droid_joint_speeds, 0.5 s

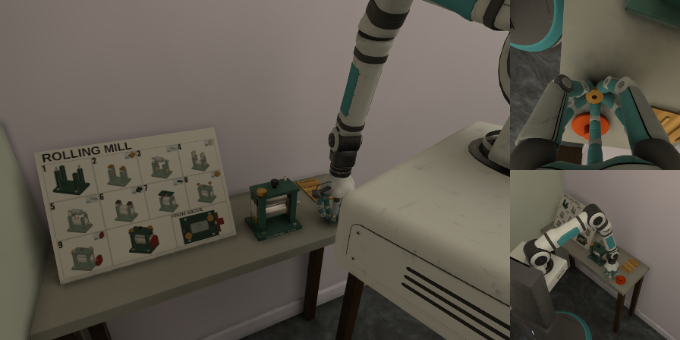R joints 32 65 99 1 15 22, 470 -259 817, 1 0 -100, 58 -82 0, 20, tips 0 -19 146, 17 -5 146, 10 14 146, -10 15 146, -18 -6 146. Torso joints 870. Base. Camera 45 405 1364, 68 -57 -46, -64 -77 0

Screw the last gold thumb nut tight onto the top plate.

[-0.02, -0.22, 0.21, -0.02, -0.11, -0.01, 0.97, 0.000, 0.000, 0.000, 0.000, 0.000, 0.000, 0.000, 0.000, 0.000, 0.000, 0.000, 0.000, 0.000, 0.000, 0.000, 0.000, 0.000, 0.000, 0.000]
